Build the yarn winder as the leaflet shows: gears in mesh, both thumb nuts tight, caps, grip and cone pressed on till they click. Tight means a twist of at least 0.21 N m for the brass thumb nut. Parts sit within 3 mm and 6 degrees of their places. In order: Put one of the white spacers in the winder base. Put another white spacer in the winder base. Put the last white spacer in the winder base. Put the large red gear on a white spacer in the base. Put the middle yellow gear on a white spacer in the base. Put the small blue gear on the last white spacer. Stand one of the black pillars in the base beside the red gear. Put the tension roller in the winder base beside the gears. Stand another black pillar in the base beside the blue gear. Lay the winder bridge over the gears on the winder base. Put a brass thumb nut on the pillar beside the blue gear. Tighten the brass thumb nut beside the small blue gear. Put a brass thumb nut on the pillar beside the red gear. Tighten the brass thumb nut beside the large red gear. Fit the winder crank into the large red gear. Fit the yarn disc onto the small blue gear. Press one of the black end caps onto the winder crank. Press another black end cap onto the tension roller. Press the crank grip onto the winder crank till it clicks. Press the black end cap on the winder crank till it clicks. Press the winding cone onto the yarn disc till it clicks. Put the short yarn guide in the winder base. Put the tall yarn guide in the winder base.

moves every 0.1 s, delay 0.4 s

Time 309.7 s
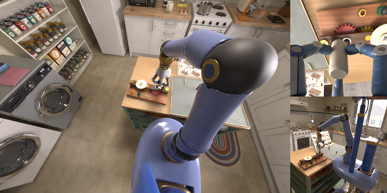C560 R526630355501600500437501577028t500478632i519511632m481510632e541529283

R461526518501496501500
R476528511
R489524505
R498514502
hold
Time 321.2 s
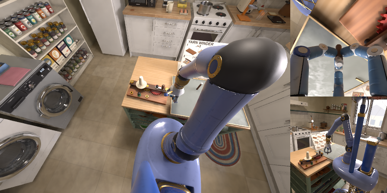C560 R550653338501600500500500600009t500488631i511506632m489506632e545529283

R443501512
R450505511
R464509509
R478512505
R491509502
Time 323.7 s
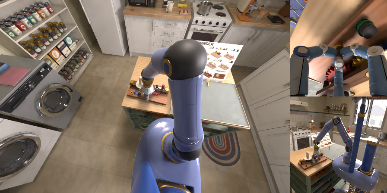C560 R505663347500600502500498600009t500488631i511506632m489506632e525538297

Rt500498499i502501499m498501499
Rt500496500i503502500m497502500
Rt500497500
Rt500498501
Rt500499501m499501500
Rt500499501
hold
Rm499500500
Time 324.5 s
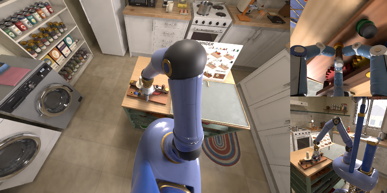C560 R505664347500600502500498600017t500484631i515508632m486508632e525538297

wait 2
R501490500
R501478500t500499500i501501500
R504462501499500500500
R509453502498499500500
R525454506498499500500
R542463509498498500500
R556477512499497500500
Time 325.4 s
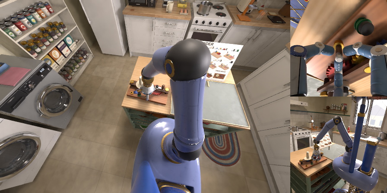C560 R505661346500600502500498600021t500482632i516509632m484509632e526536294

R563489513500497500500
R565498513500497499500
R565503513500497499500
R564505513500497499500
R564504514500497499500
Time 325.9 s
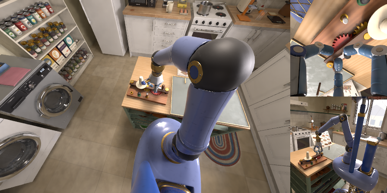C560 R521640350500600500497500600022t500481633i517510632m484509632e536530285

R565504513500497499500
R564505513500497499500
R564505513500498499500
R564505513501498499500
R564505513501497499500
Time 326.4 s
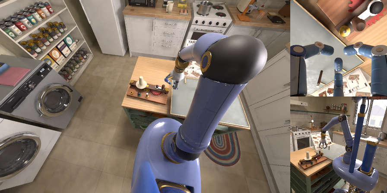C560 R555640357499600500491500600022t500481633i517510632m484509632e545532291

R564505513500497499500
R561507513500497499500
R555509512501497499500e526523520
R541511509e520520516
R526511506501499499500e514514511
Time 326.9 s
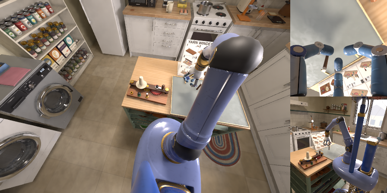C560 R585643364500600500487500599022t500481633i517510632m484509632e557539302

R512507503
hold
hold
R500500500500500500500
R500500500
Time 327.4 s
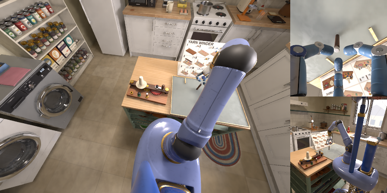C560 R613648370500600500482500598022t500481633i517510632m484509632e569549311

hold
hold
hold
R501509500
R501520500
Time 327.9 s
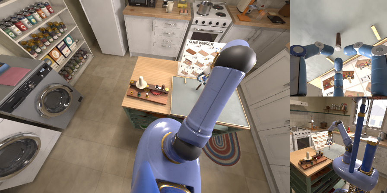C560 R614649370500600500482500598022t500481633i517510632m484509632e570550311

R501530500
R501533500
R500528500
R500520500
R500511500
hold
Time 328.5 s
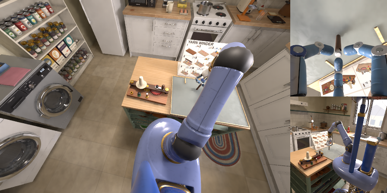C560 R614656370500600500482500598022t500481633i517510632m484509632e571553314

hold
Rt500503500i498499500m502499500
Rt500505500i496498500m504498500
Rt500505500m504498500
Rt500504500i496497500m504498500
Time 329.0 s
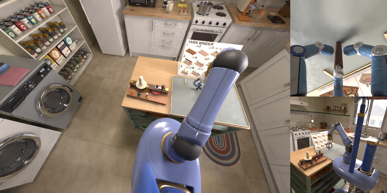C560 R614665370500600500482500598022t500481633i517510632m484509632e573557316

Rt500504500i496497500m504498500
Rt500504500i496497500m504498500
Rt500503498i495497497m505497497
Rt500509492i487493488m513492488
Rt500515487i479488480m520488480
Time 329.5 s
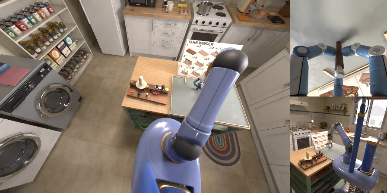C560 R614665370500600500482500598012t500487633i513507633m488507633e573556316

Rt500516487i479488479m521488479
Rt500515488i479488480
hold
hold
R499490500
R498478499
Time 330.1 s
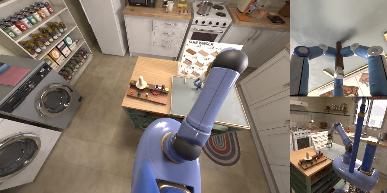C560 R614665370500600500482500598009t500488632i511506632m489506632e573556316

R493463499500499500500
R486455498500498500500
R470455497500496500500
R455461495500494500500
R445471494499493500500
R440480494499493501500
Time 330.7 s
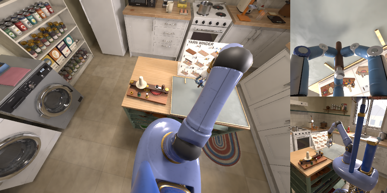C560 R613657370500600500482500598009t500488632i511506632m489506632e571552313

R437486495499493501500
R436489494499492501500
R435490494499492500500
R437491494499492500500
R436490494500492501500
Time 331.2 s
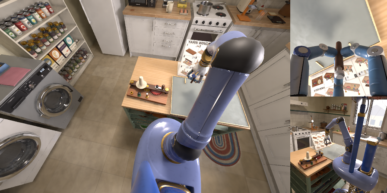C560 R587638367500600501471499596009t500488632i511506632m489506632e558539302

R437490493500492501500
R436490493499492501500
R436490494499492501500
R437490495500492501500
R437490494500492501500
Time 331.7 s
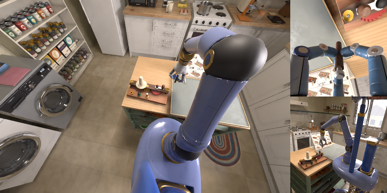C560 R554633364501600501458500591009t500488632i511506632m489506632e547532292

R437491493499492501500
R437491494499492501500
R437491494500492500500
R437492494500492500500
R436498494500492501500e476508508
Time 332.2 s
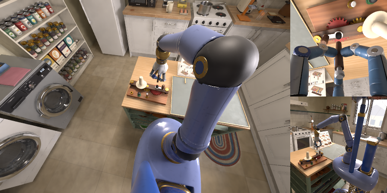C560 R521627360500600500445500584009t500488632i511506632m489506632e539531288

R439506494500492501500
R448522495500493501500
R462537496500495501500
R479549499
R492552499501499501500
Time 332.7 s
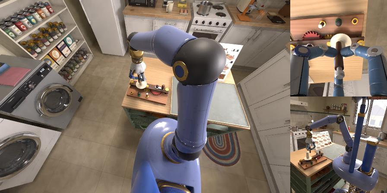C560 R487625357501600500434501575009t500488632i511506632m489506632e529533291

R500543500
R502529500
R502515500
hold
R501500500
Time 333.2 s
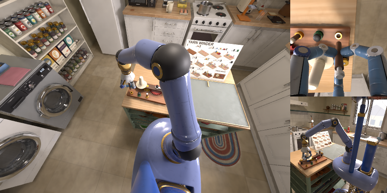C560 R473646355501600500429501570009t500488632i511506632m489506632e518541299

hold
R500501500
R501506500501500500500
R501511500502500501500
R500512500
R500510500
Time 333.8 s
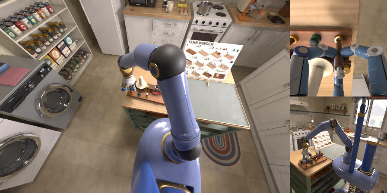C560 R474651355500600500429500570009t500488632i511506632m489506632e517543302

R500509500
R500507500
hold
hold
hold
